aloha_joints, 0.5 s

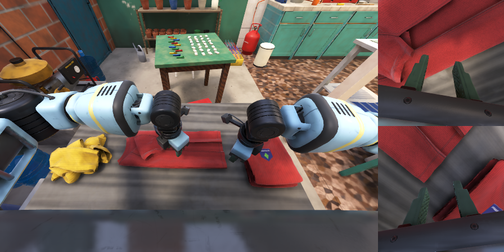R joints 106 46 -87 129 76 -89 27, 399 -169 79, 7 2 -100, 82 -57 5, 40. L joints 111 24 -91 114 81 -89 46, 416 55 82, 2 1 -100, -69 -72 -2, 40. Torso joints 390. Base. Head 0 52. Camera 195 0 506, 61 0 -79, 0 -100 0
[1.937, 0.423, -1.594, 1.982, 1.420, -1.554, 0.802, 0.36, 1.850, 0.811, -1.525, 2.244, 1.324, -1.549, 0.463, 0.36, 0.390, 0.000, 0.000, 0.000, 0.001, 0.909]

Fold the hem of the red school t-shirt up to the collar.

[1.931, 0.329, -1.570, 1.787, 1.397, -1.556, 0.956, 0.34, 1.821, 0.804, -1.517, 2.316, 1.226, -1.572, 0.860, 0.33, 0.390, 0.000, 0.000, 0.000, 0.000, 0.909]
